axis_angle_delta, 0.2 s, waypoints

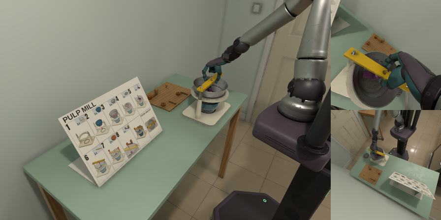R 508 -18 200, 1 2 -100, 97 26 2, 43, tips 15 18 124, 24 76 125, 6 76 125, -10 40 65, -21 39 59. Base. Camera -158 860 719, 64 -53 -56, -64 -77 1

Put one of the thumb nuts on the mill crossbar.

position: 0.1 0.0 2.3; rotation: 0.12 -0.99 0.00 0.4; gripper: 3.6; thumb: 0.0 0.3 0.0; index: 0.0 -0.3 0.0; middle: 0.0 -0.2 0.0; ring: 0.0 0.0 0.0; little: 0.1 0.0 0.0
